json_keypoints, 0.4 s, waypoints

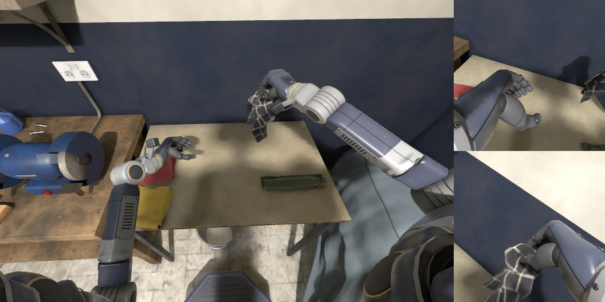R 656 -156 1157, 58 28 -77, 73 25 64, 1, tips 16 37 126, 22 53 126, 4 53 126, -13 49 122, -28 49 109. L 555 109 989, 26 -80 -54, -95 -31 0, 50, tips 15 -14 124, 21 -79 125, 4 -80 125, -12 -80 122, -27 -81 109. Base. Head -3 50. Camera 111 -5 1505, 64 -3 -77, -5 -100 0
{"right": {"points": [587.1, -190.0, 1249.3, 648.6, -158.6, 1150.6, 663.9, -153.5, 1164.0], "thumb": [16.1, 36.7, 125.9], "index": [22.3, 52.6, 126.3], "middle": [3.7, 52.6, 126.3], "ring": [-12.7, 49.2, 122.1], "little": [-27.6, 49.1, 109.5]}, "left": {"points": [524.1, 205.2, 1054.2, 522.2, 98.5, 989.1, 588.6, 120.2, 989.2], "thumb": [15.4, -14.3, 124.2], "index": [20.8, -78.8, 125.2], "middle": [3.8, -79.5, 125.2], "ring": [-12.3, -79.9, 121.5], "little": [-27.3, -81.5, 109.3]}, "base": [0.0, 0.0, 0.000], "head": [-0.054, 0.872]}

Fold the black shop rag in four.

{"right": {"points": [555.7, -159.2, 1279.9, 612.5, -119.1, 1181.5, 626.5, -112.7, 1194.3], "thumb": [17.2, 65.0, 114.2], "index": [19.6, 38.0, 120.1], "middle": [4.4, 45.0, 122.4], "ring": [-12.3, 47.7, 121.1], "little": [-27.5, 49.1, 109.5]}, "left": {"points": [518.3, 219.7, 1050.5, 515.7, 108.3, 993.8, 582.9, 128.8, 994.0], "thumb": [15.5, -14.0, 124.3], "index": [21.3, -79.0, 125.3], "middle": [3.8, -78.8, 125.2], "ring": [-12.4, -79.8, 121.5]}, "base": [-0.1, 0.2, 0.000]}
